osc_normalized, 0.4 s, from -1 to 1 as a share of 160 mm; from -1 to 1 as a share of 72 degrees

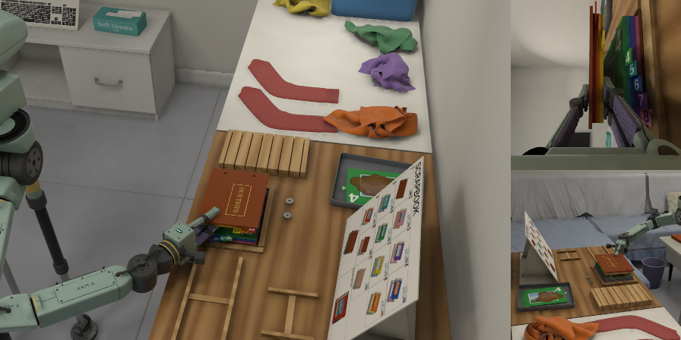R 658 169 70, 31 95 -5, 2 -6 -100, 18. Base. Camera 1116 -771 1191, -25 69 -68, 93 36 1

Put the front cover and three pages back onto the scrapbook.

[0.001, 0.005, 0.018, -0.023, -0.007, 0.001, 1.00, 0.000, 0.000, 0.000]
